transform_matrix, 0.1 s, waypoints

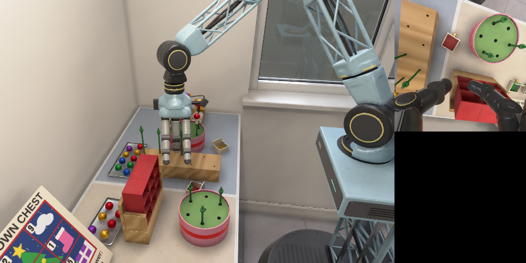R 658 74 244, -2 11 -99, -24 97 11, 27, tips 0 -27 176, 30 123 159, 0 24 178, -30 124 157. Base. Camera 473 820 786, 13 -83 -54, -99 -16 0
matrix: -0.972 -0.236 -0.018 0.658 -0.237 0.966 0.108 0.074 -0.008 0.109 -0.994 0.244; gripper: 0.027; thumb: 0.000 -0.027 0.176; index: 0.030 0.123 0.159; middle: 0.000 0.024 0.178; ring: -0.030 0.124 0.157
base: 0.000 0.000 0.000

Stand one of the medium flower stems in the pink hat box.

matrix: -0.974 -0.227 -0.011 0.709 -0.227 0.969 0.100 -0.004 -0.012 0.100 -0.995 0.244; gripper: 0.028; index: 0.030 0.125 0.156; middle: 0.000 0.024 0.177
